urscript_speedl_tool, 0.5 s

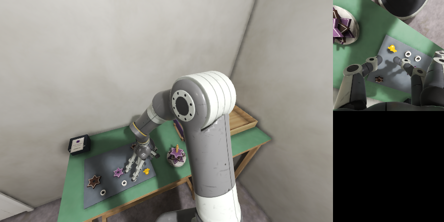R -114 713 415, 0 100 0, -67 0 -74, 29, tips 0 -29 175, 30 120 161, 0 23 177, -30 121 161. Base. Camera 854, 0 63 78, 100 0 0

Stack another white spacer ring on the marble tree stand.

speedl(in_tool([-0.069, 0.197, 0.088, 0.00, 0.00, 0.00]), a=5)
rq_move(199)
set_thumb([0.000, -0.001, 0.002])
set_index([0.000, 0.001, -0.002])
set_middle([0.000, 0.000, 0.000])
set_ring([0.000, 0.004, -0.004])
set_base([0.000, 0.000, 0.000])
